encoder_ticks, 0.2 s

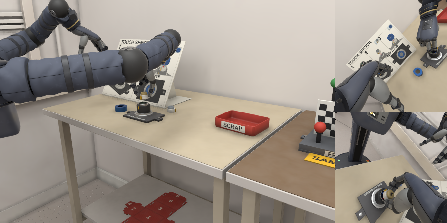R joints 93 21 -84 59 126 -98 -88, 559 -79 942, 0 0 -100, -66 75 0, 24, tips 15 26 124, 24 65 125, 6 65 125, -10 41 57, -21 41 52. L joints 105 45 -70 123 79 -102 74, 458 145 1062, 0 0 -100, -100 0 0, 96, tips 15 12 123, 21 -106 124, 4 -106 125, -13 -107 122, -28 -104 102. Torso joints 575. Base. Camera 30 -1017 1209, 53 79 -30, 82 -57 -3
3110,2282,1093,2715,3485,931,1051,24,15,26,124,24,65,125,6,65,125,-10,41,57,-21,41,52,3243,2561,1257,3443,2951,888,2885,96,15,12,123,21,-106,124,4,-106,125,-13,-107,122,-28,-104,102,575,0,0,2048

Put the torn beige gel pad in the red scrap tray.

3116,2337,1104,2732,3478,980,1143,9,17,42,120,23,57,123,6,58,122,-10,41,56,-21,41,51,3243,2559,1256,3442,2950,888,2886,96,15,12,123,21,-106,124,4,-106,125,-13,-107,122,-28,-104,102,575,0,0,2048
